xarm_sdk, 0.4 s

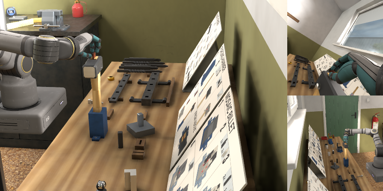R 388 -157 1061, 11 69 -72, 49 59 64, 10, tips 12 32 103, 18 51 105, 3 57 105. Camera 727 -1342 1396, -14 92 -36, 99 14 -2
arm.set_servo_cartesian([387.7, -157.1, 1061.1, 138.2, -15.8, 153.8])
arm.set_gripper_position(101)
arm.move_thumb(12.5, 31.7, 102.8)
arm.move_index(17.7, 51.1, 104.9)
arm.move_middle(3.4, 56.7, 105.0)

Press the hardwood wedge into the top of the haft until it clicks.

arm.set_servo_cartesian([385.3, -161.7, 1082.3, 138.3, -15.9, 153.7])
arm.set_gripper_position(495)
arm.move_thumb(13.4, 3.5, 103.7)
arm.move_index(18.1, 65.4, 105.0)
arm.move_middle(3.5, 64.8, 105.3)
